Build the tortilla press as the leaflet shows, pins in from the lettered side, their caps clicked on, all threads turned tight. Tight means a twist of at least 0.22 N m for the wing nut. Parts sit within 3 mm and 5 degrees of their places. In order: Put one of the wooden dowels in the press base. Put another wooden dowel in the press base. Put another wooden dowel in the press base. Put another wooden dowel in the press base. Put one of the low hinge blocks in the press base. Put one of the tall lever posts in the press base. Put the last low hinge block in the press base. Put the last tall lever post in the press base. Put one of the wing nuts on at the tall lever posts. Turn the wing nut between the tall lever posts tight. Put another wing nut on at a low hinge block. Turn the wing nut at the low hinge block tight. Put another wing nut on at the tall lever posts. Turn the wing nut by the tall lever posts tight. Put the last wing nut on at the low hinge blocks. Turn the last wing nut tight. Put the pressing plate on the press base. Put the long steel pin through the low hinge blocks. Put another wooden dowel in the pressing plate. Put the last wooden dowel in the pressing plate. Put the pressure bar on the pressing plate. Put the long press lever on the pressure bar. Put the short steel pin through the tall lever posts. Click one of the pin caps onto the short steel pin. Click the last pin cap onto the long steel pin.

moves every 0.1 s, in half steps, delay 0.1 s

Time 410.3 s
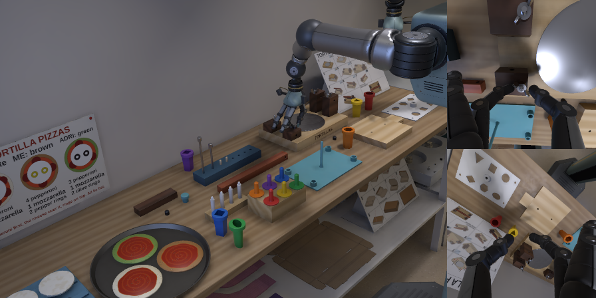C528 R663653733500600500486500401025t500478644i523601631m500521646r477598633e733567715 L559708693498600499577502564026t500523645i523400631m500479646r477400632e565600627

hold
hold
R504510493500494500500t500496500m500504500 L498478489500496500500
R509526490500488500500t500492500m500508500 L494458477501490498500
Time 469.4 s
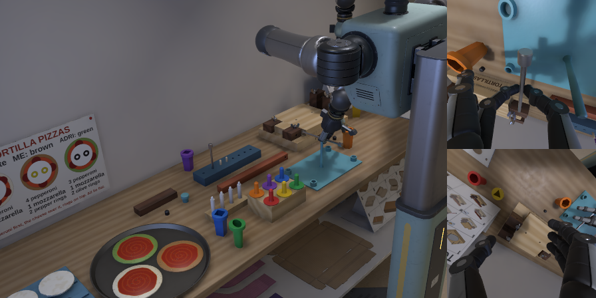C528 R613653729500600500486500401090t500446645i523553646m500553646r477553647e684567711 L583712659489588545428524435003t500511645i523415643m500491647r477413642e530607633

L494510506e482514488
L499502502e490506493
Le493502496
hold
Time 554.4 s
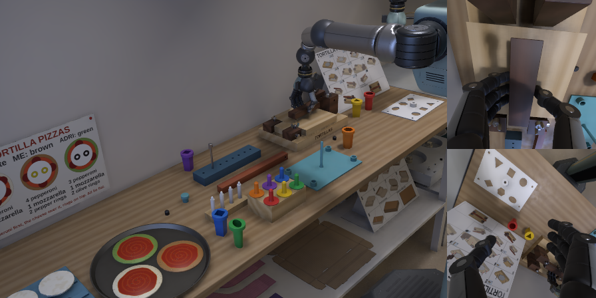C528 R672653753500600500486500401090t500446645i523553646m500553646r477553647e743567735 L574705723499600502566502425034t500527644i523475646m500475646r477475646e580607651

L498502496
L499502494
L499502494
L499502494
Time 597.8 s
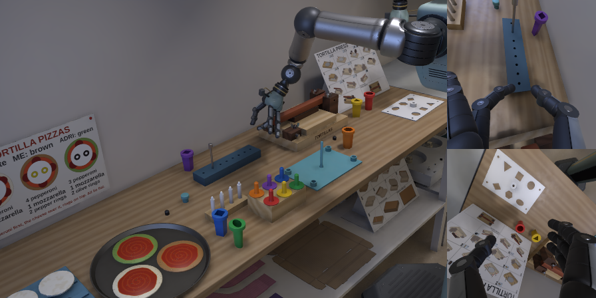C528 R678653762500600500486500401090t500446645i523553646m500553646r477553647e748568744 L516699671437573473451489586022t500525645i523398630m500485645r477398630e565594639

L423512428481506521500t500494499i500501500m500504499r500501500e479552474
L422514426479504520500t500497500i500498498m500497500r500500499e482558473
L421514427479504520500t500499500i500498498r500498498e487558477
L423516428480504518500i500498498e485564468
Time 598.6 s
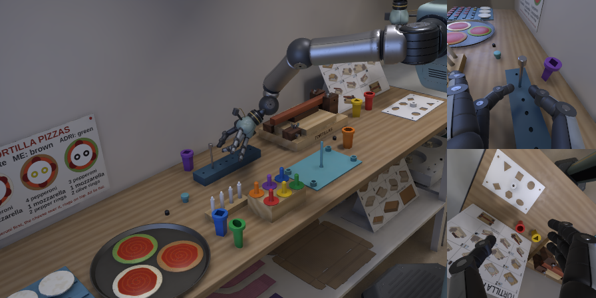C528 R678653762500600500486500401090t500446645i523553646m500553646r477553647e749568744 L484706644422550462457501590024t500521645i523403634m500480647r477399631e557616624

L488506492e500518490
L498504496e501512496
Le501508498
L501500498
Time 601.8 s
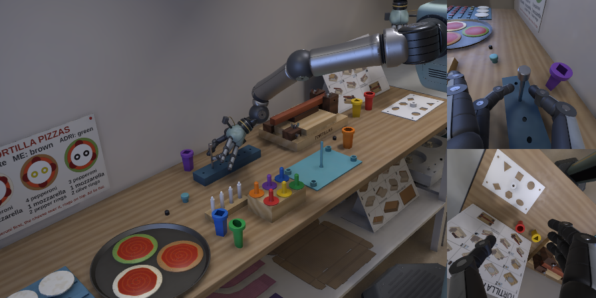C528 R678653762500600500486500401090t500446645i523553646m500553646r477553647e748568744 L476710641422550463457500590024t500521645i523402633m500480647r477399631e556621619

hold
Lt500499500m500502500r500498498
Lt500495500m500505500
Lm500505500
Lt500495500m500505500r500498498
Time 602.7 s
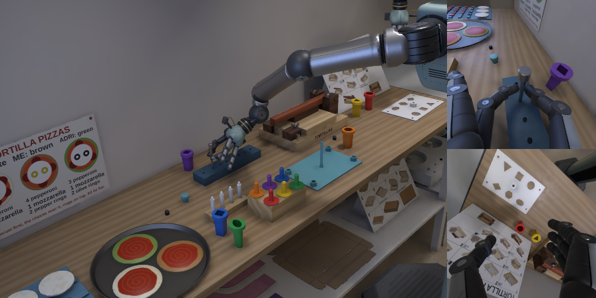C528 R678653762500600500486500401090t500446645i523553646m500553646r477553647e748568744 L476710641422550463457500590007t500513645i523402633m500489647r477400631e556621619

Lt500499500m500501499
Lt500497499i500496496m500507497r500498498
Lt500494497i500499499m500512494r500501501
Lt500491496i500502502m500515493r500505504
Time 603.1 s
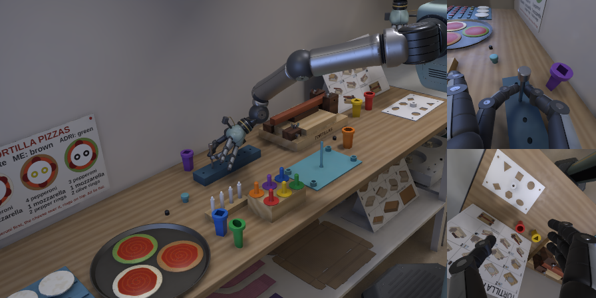C528 R678653762500600500486500401090t500446645i523553646m500553646r477553647e748568744 L476710641422550463457500590004t500512645i523403634m500491647r477401632e556621619

Li500505504r500507505
L503492499t500491496i500505504m500514494r500507505
L504486498i500505503r500507505
L502484497t500491496i500504503r500507504
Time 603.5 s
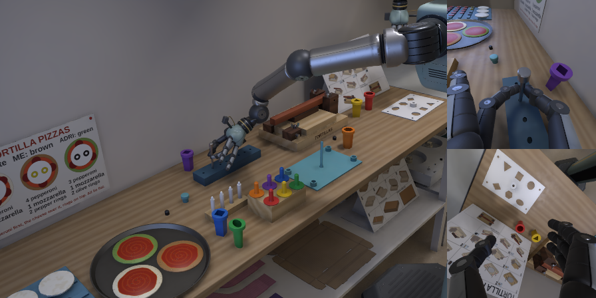C528 R678653762500600500486500401090t500446645i523553646m500553646r477553647e748568744 L476709641422550463457500590003t500512645i523410639m500491646r477410639e556621618

L501484498i500503502r500507504
L501488498i500504502r500505503
L502492497i500502501r500506503
L502494497i500502501
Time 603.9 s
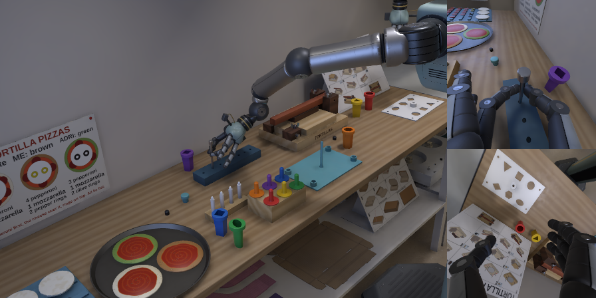C528 R678653762500600500486500401090t500446645i523553646m500553646r477553647e748568744 L476707641422550463457500590003t500511644i523413641m500491646r477417643e555619617

Li500504502
Lr500504502
hold
Li500504502
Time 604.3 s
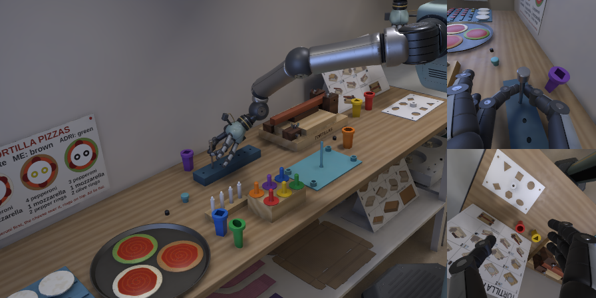C528 R678653762500600500486500401090t500446645i523553646m500553646r477553647e748568744 L476707641422550463457500590003t500511644i523417643m500491646r477421645e555619617

hold
Lt500493497i500502501m500511495
Lt500498499i500499499m500504499
Lt500501500i500498499m500499500r500499500
hold
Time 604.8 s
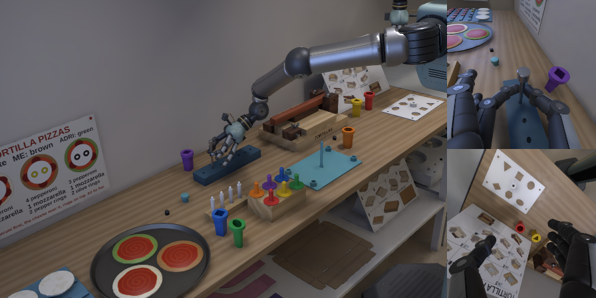C528 R678653762500600500486500401090t500446645i523553646m500553646r477553647e748568744 L476707641422550463457500590005t500512645i523418643m500490647r477422645e555619617

Lt500501500
Lt500501500m500500499
Lt500503500m500497500r500501500
Lt500507500i500492495m500492500r500491495
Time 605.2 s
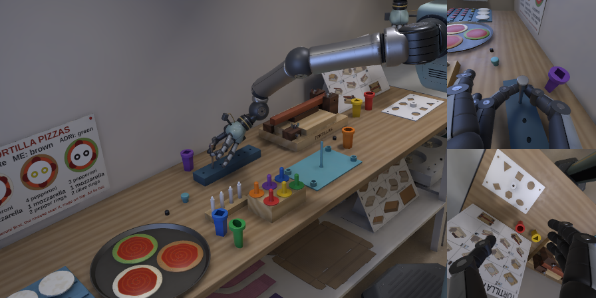C528 R678653762500600500486500401090t500446645i523553646m500553646r477553647e748568744 L476707641422550463457500590007t500514645i523417643m500489646r477421645e555619617

Lt500508500i500487492m500491500r500484490
Lt500506500i500487491r500483489
Li500488491r500488491
Lr500490493
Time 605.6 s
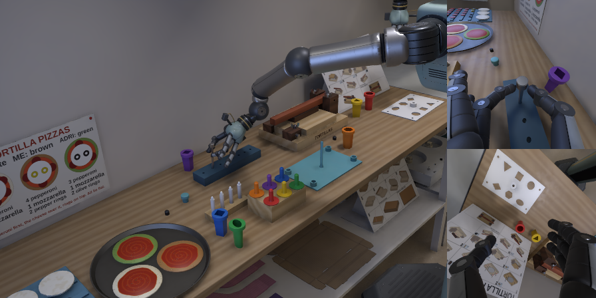C528 R678653762500600500486500401090t500446645i523553646m500553646r477553647e748568744 L476707641422550463457500590022t500520645i523405635m500481646r477406636e555619617

Li500494495r500493495
hold
hold
L503502499
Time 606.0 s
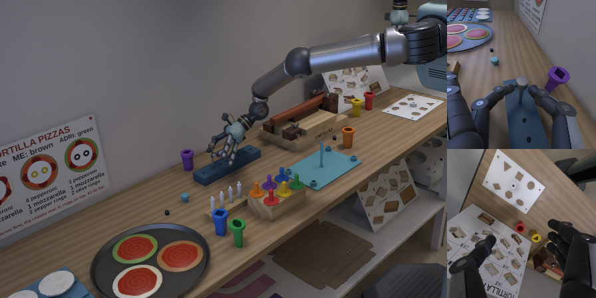C528 R678653762500600500486500401090t500446645i523553646m500553646r477553647e748568744 L476707641422550463457500590023t500521645i523398630m500480646r477398630e555619617

L504508501r500499499
L506510499
L506510499r500498498
L504508498
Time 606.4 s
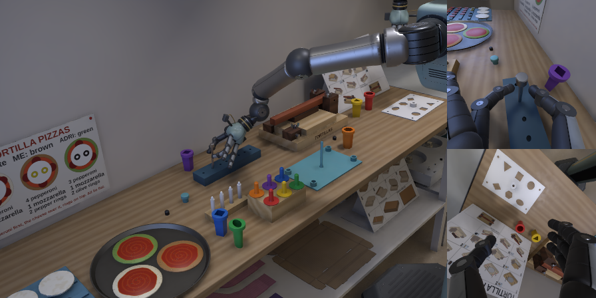C528 R678653762500600500486500401090t500446645i523553646m500553646r477553647e748568744 L477709641422550463457500590023t500521645i523398629m500480646r477399631e556621618

L504506498
hold
L501500498
hold
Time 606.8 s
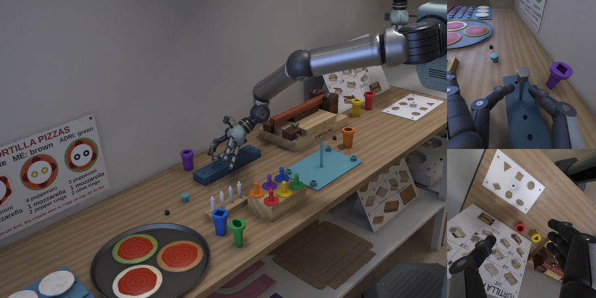C528 R678653762500600500486500401090t500446645i523553646m500553646r477553647e748568744 L477710641422550463457500590023t500521645i523398629m500480646r477399631e556621619

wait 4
L504498498
L505498496
hold
hold
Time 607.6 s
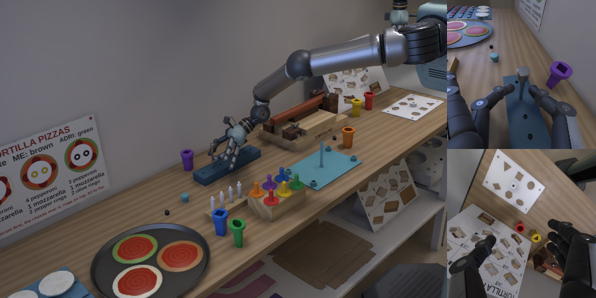C528 R678653762500600500486500401090t500446645i523553646m500553646r477553647e748568744 L477710641422550463457500590023t500521645i523398629m500480646r477399631e556621618

hold
Lt500497500m500503500r500498498
Lt500495500m500504500
Lm500504500
Lt500495500m500505500
Lt500495500m500504500
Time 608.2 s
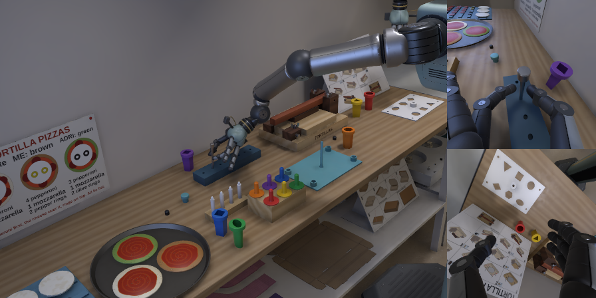C528 R678653762500600500486500401090t500446645i523553646m500553646r477553647e748568744 L477710641422550463457500590013t500516645i523398629m500485646r477400631e556621619

Lt500495500m500505500
Lt500495500m500505500
Lt500495500m500505500
Lt500501500m500505500
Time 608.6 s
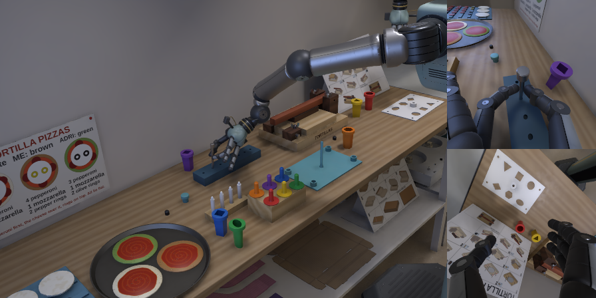C528 R678653762500600500486500401090t500446645i523553646m500553646r477553647e748568744 L477710641422550463457500590006t500512645i523398629m500489647r477400631e556621619

Lt500497499i500501501m500505498r500498498
Lt500494497i500505504m500510495r500501501
Lt500489495i500506505m500513493r500504504
L503494499i500506505r500507505
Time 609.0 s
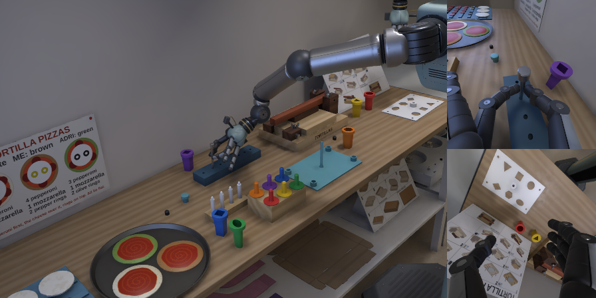C528 R678653762500600500486500401090t500446645i523553646m500553646r477553647e748568744 L477710641422550463457500590003t500512645i523401632m500491646r477402633e556621619

L503488499i500506505m500513494r500507505
L501484498i500506505r500507505
L502484497i500507505r500507504
L502486497i500506504r500507504
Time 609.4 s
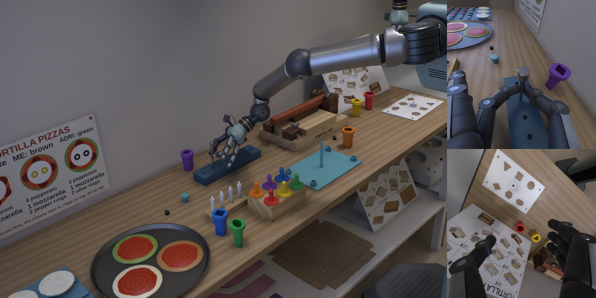C528 R678653762500600500486500401090t500446645i523553646m500553646r477553647e748568744 L477708641422550463457500590003t500511644i523408638m500491646r477410639e555620618

L504490498i500503502r500506504
L503494499t500492497i500503502m500511495r500507504
L501496498i500503502r500505502
Lt500504502i500486489m500496502r500481486
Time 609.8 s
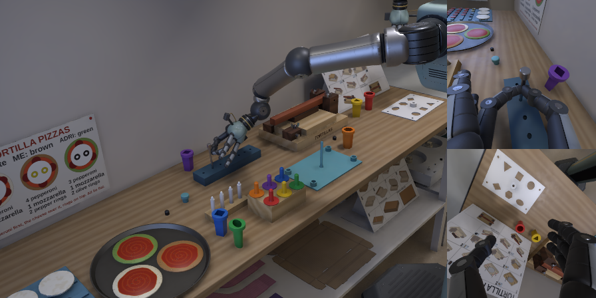C528 R678653762500600500486500401090t500446645i523553646m500553646r477553647e748568744 L477707641422550463457500590000t500507643i523413641m500496644r477419644e555619617

Lt500500501i500486490m500501500r500480487
Lt500496499i500493495m500508497r500490493
Lt500493497i500502502m500512495r500506504
Lt500493497i500507505m500512495r500506505
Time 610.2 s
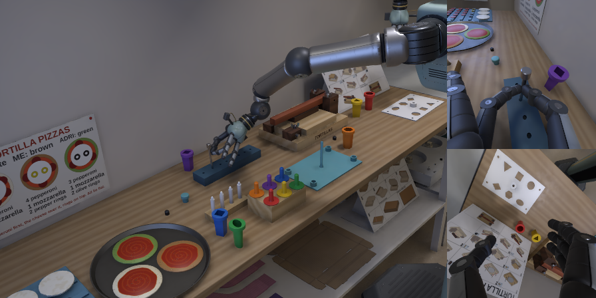C528 R678653762500600500486500401090t500446645i523553646m500553646r477553647e748568744 L477706641422550463457500590000t500508644i523404635m500495645r477406636e555619617

Lt500493497i500507505r500507504
Li500506504r500507504
Lt500492497i500507504r500506504
L501500496t500498500i500507504m500503499r500507504
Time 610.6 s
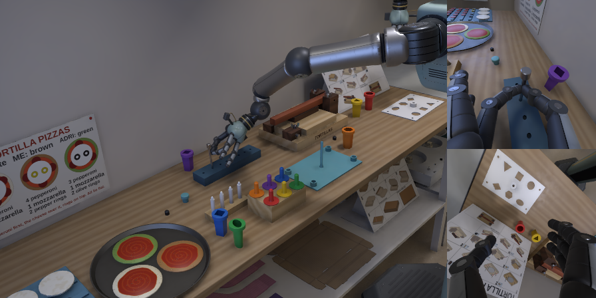C528 R678653762500600500486500401090t500446645i523553646m500553646r477553647e748568744 L477706641422550463457500590000t500508644i523411639m500496645r477413640e555619617

Lt500499500i500504502m500501500
L501498496m500502499r500501500
Li500498499r500496497
Li500496498r500494496
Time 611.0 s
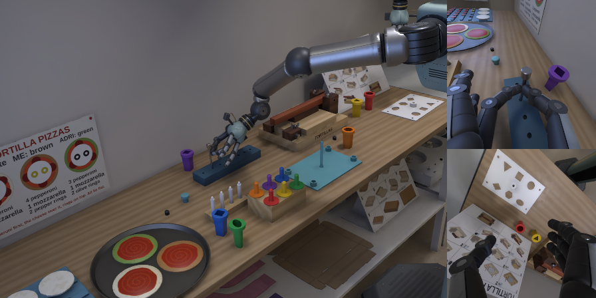C528 R678653762500600500486500401090t500446645i523553646m500553646r477553647e748568744 L477707641422550463457500590000t500509644i523415641m500494646r477416642e555619617

Li500496497r500495497
Li500497498r500496498
Lt500499499i500497498m500502499r500497499
Lt500504500i500494496m500496500r500494496
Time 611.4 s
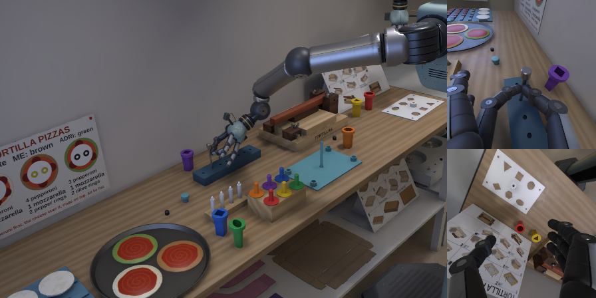C528 R678653762500600500486500401090t500446645i523553646m500553646r477553647e748568744 L477706641422550463457500590000t500509644i523410639m500494646r477410638e555619617

Lt500510501i500490493m500489501r500490493
Lt500513501i500489491m500486501r500489491
Lt500512501
Lt500506500m500494500
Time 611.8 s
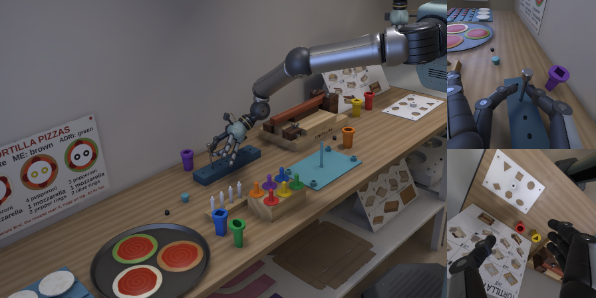C528 R678653762500600500486500401090t500446645i523553646m500553646r477553647e748568744 L477707641422550463457500590022t500521645i523399630m500481647r477401632e555619617

L503498499r500496496
Lr500496496
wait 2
L502500497
L504504498r500496496
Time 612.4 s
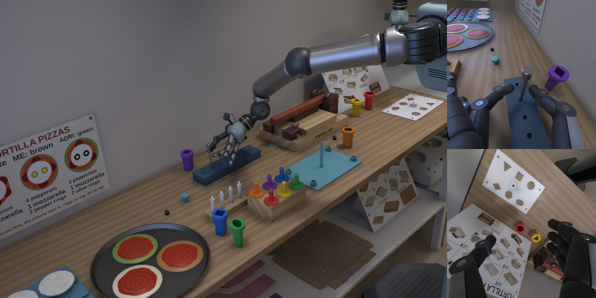C528 R678653762500600500486500401090t500446645i523553646m500553646r477553647e748568744 L477707641422550463457500590025t500522645i523398629m500480647r477402633e555619617

L506508499
L504510501
L504510498r500496496
L504508498
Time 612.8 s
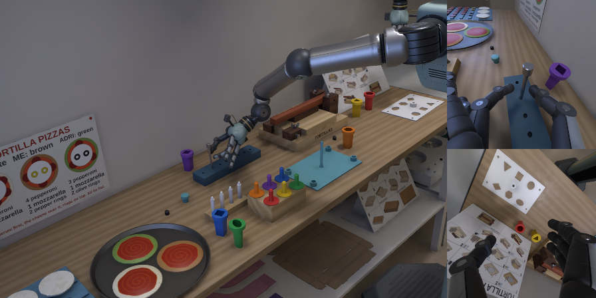C528 R678653762500600500486500401090t500446645i523553646m500553646r477553647e748568744 L478709641422550463457500590025t500522645i523398629m500480647r477402633e556621618

L504504498
L503502499
Lr500496496
hold
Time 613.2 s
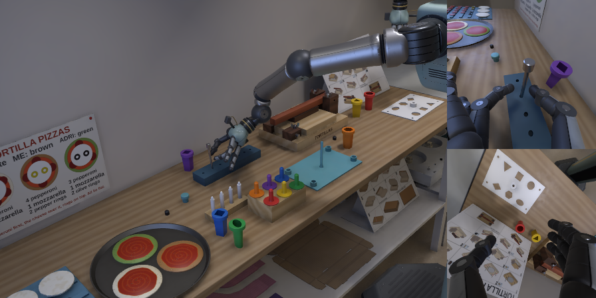C528 R678653762500600500486500401090t500446645i523553646m500553646r477553647e748568744 L478710641422550463457500590025t500522645i523398629m500480647r477401633e556621619

Lr500494494
hold
hold
Lr500496496
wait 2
L498496496
L493496496
L489496495r500496496
L491498496
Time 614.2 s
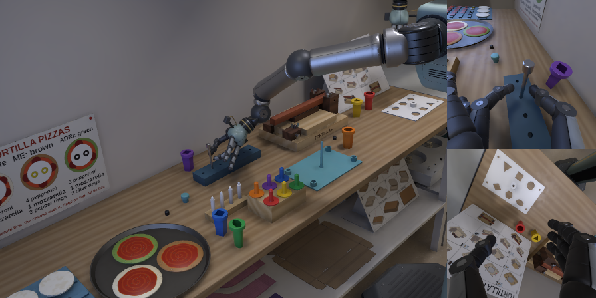C528 R678653762500600500486500401090t500446645i523553646m500553646r477553647e748568744 L477710641422550463457500590025t500522645i523398629m500480647r477402633e556621618

L492498497
L495498497r500496496
L498498496
L499498497
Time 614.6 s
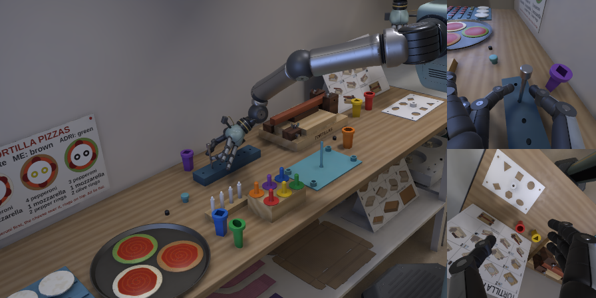C528 R678653762500600500486500401090t500446645i523553646m500553646r477553647e748568744 L475710641422550463457500590025t500522645i523398629m500480647r477402633e556621619

Lr500496496
hold
hold
Lr500494494
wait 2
Lt500496500m500503500r500496496
Lt500495500m500505500
Lt500495500
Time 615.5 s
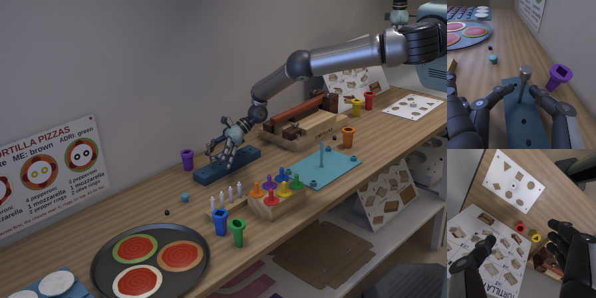C528 R678653762500600500486500401090t500446645i523553646m500553646r477553647e748568744 L475710641422550463457500590020t500520645i523398629m500482647r477401633e556621619

Lt500495500m500505500
Lt500495500m500505500
Lt500495500m500505500r500496496
Lt500495500m500505500
